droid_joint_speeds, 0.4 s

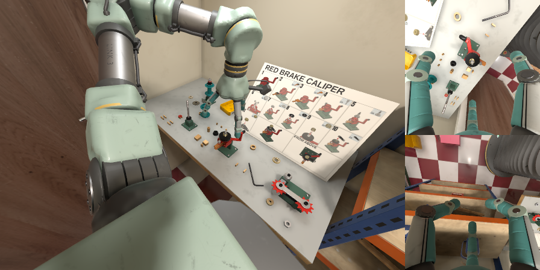R joints 110 72 -75 124 -127 151 100, 328 -361 235, 0 0 -100, 26 96 0, 55, tips 0 -35 147, 30 18 147, -31 18 147. L joints -26 122 34 123 -92 93 -93, 367 340 185, 0 0 -100, -36 -93 0, 142, tips 0 82 147, 71 -41 147, -71 -41 147. Torso joints 319. Base. Head 55 46. Camera 70 66 505, 40 57 -72, 82 -57 0

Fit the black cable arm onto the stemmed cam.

[0.01, -0.02, 0.02, 0.02, 0.01, 0.02, 0.04, 0.61, 0.000, 0.000, 0.000, 0.000, 0.000, 0.000, 0.000, 0.000, 0.000, 0.03, -0.04, -0.03, 0.00, -0.02, 0.01, -0.03, 0.00, 0.000, 0.000, 0.000, 0.000, 0.000, 0.000, 0.000, 0.000, 0.000, 0.000, -0.017, 0.056, -0.097, 0.00, 0.00]
